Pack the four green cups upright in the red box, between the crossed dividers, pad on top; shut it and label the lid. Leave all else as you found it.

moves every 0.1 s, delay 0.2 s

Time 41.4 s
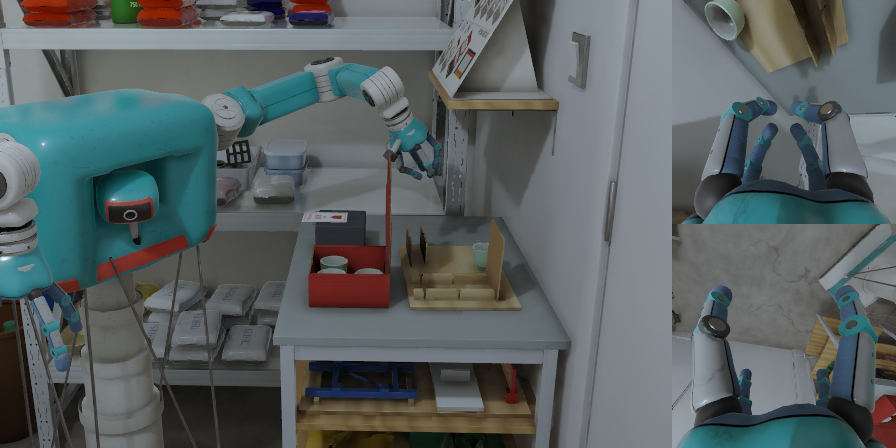C518 R402605461499600500558500581126t500427623i572500623m500572623r428500623e332567469 L550602656550582527420556478026t500520623i519500623m500480623r480500623e494561707

L527544471491489504500
L521534465487488512500
L515522464483487518500
L509511467480487520500
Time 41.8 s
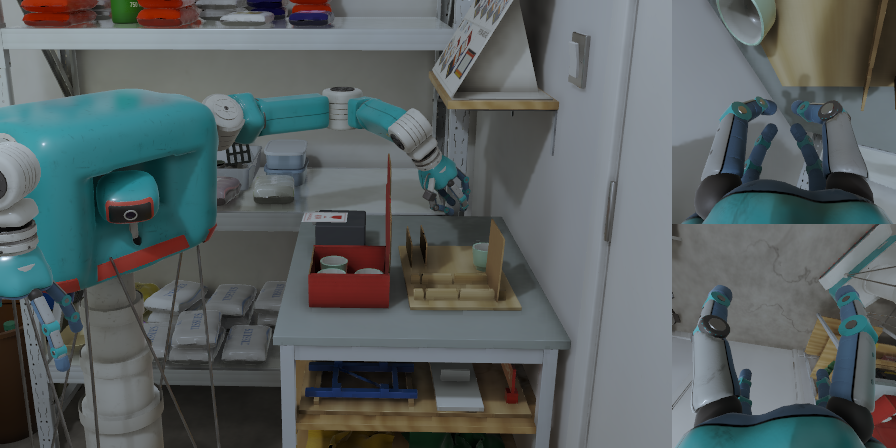C518 R402605461499600500558500581126t500427623i572500623m500572623r428500623e332567469 L564621647547584527426554460027t500521623i520500623m500480623r480500623e503577693

L505504473479489520500
L504500480483492516500
L503498487488495510500
L501498493494497505500
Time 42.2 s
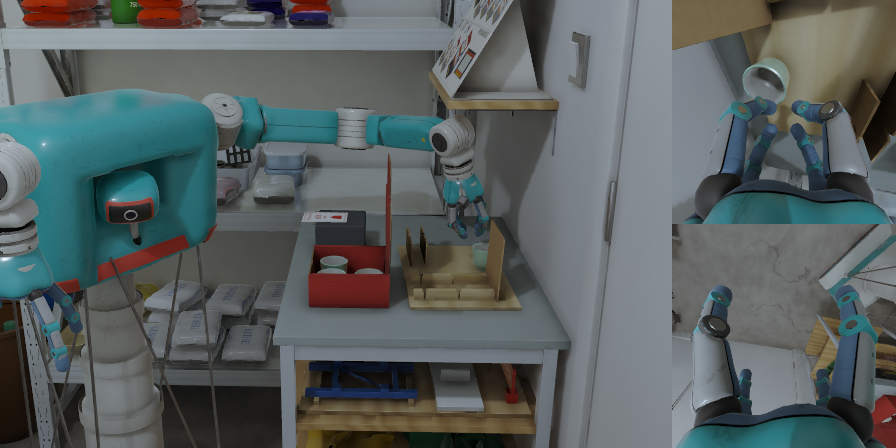C518 R402605461499600500558500581126t500427623i572500623m500572623r428500623e332567469 L567626635520598510425522438028t500521623i520500623m500480623r480500623e507581683

hold
hold
hold
hold
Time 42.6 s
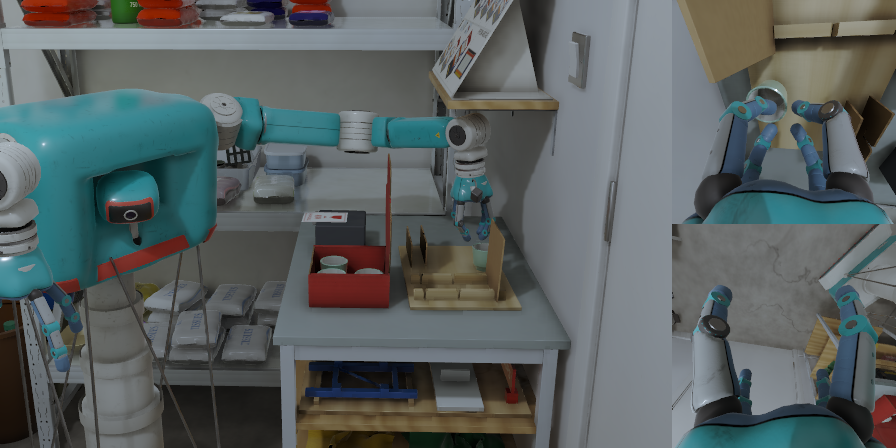C518 R402605461499600500558500581126t500427623i572500623m500572623r428500623e332567469 L568626631510600500427507432028t500521623i520500623m500480623r480500623e508581678

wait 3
L501506501
L502514501
L501517501
L500514501
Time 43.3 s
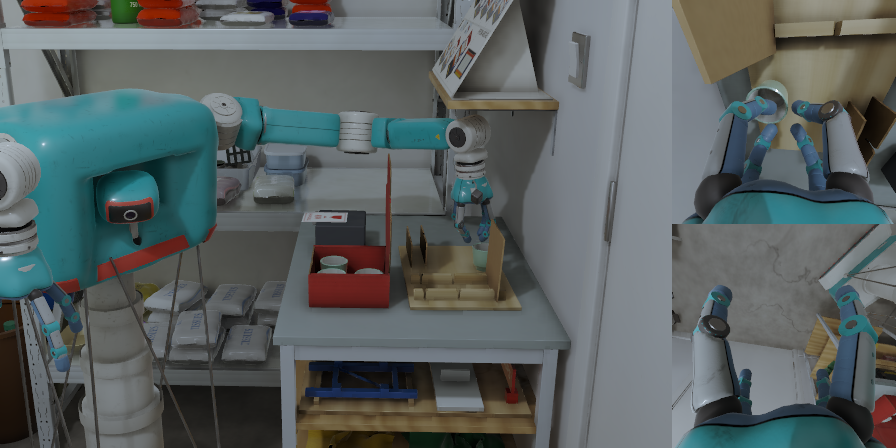C518 R402605461499600500558500581126t500427623i572500623m500572623r428500623e332567469 L568630631510600500427507432028t500521623i520500623m500480623r480500623e508583678

L499507500
hold
hold
Lt500495500i496500500m500504500r505500500
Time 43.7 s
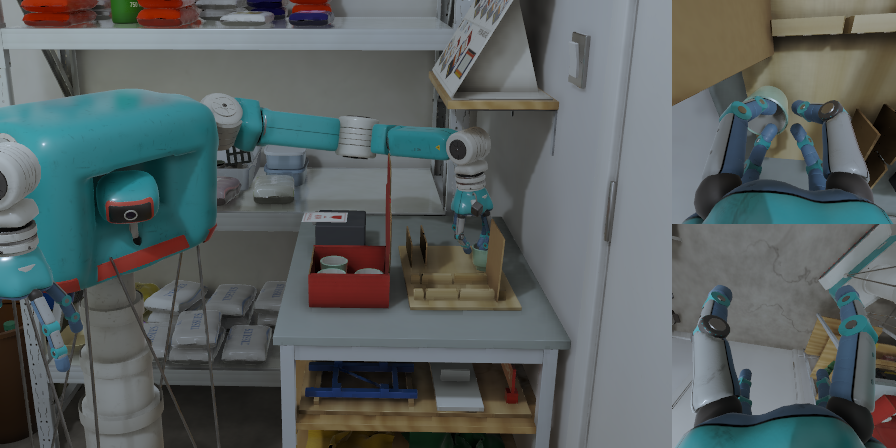C518 R402605461499600500558500581126t500427623i572500623m500572623r428500623e332567469 L568634631510600500427507432028t500521623i520500623m500480623r480500623e508584678

Li495500500m500505500
Lt500494500i495500500m500505500r505500500
Lt500494500i495500500m500505500r506500500
Lt500495500i495500500m500505500r506500500
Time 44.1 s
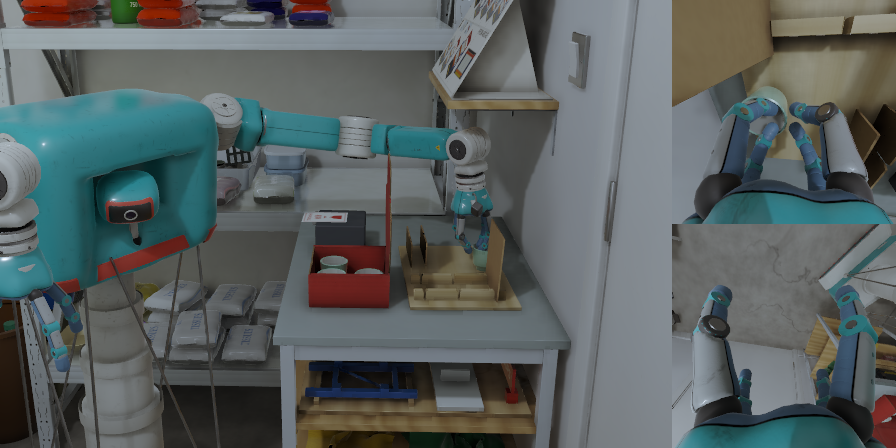C518 R402605461499600500558500581126t500427623i572500623m500572623r428500623e332567469 L568634631510600500427507432021t500517623i517500623m500483623r483500623e508584678

Lt500495500i495500500m500505500r506500500
Lt500494500i494500500m500506500r506500500
Lt500499500i494500500m500506500r506500500
Lt500500499i493500499m500506499r501500499
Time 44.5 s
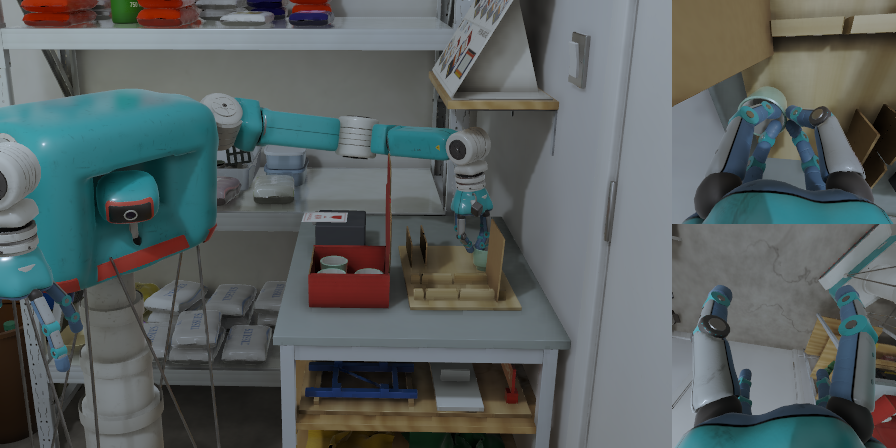C518 R402605461499600500558500581126t500427623i572500623m500572623r428500623e332567469 L568634631510600500427507432010t500511624i512500624m500488624r489500624e508584678

Li492500499m500507499
Lt500496498i496500498m500504498r505500497
Lt500485492i484500489m500517489r521500488
Lt500476485i471500476m500529476r534500475
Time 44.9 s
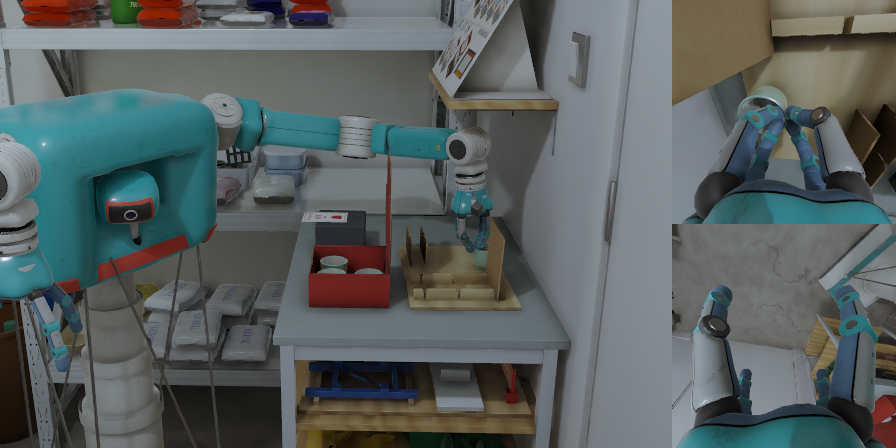C518 R402605461499600500558500581126t500427623i572500623m500572623r428500623e332567469 L568634631510600500427507432007t500512624i508500625m500492624r489500624e508584678

Lt500472478i464500465m500536465r539500464
Lt500473479i466500468r537500466
Lm500535467
Lt500475480
